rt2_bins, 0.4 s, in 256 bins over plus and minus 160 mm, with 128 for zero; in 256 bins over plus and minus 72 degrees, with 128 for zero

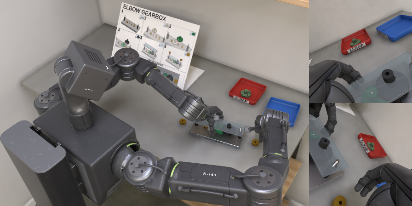R 535 -323 908, 0 0 -100, 80 60 0, 35, tips 13 16 104, 20 63 105, 5 63 105, -8 34 55, -18 33 50. L 495 -167 892, 9 -26 -96, -96 -27 -2, 64, tips 12 2 105, 20 -77 105, 6 -73 106, -9 -34 51, -18 -34 45. Base. Camera -303 -671 1909, 51 52 -69, 66 -75 -8

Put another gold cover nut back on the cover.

0 128 128 128 128 128 128 145 128 128 128 128 128 128 128 128 128 128 128 128 128 128 128 128 128 148 128 128 129 40 128 126 128 128 128 128 128 128 128 129 128 130 128 128 129 128 128 128
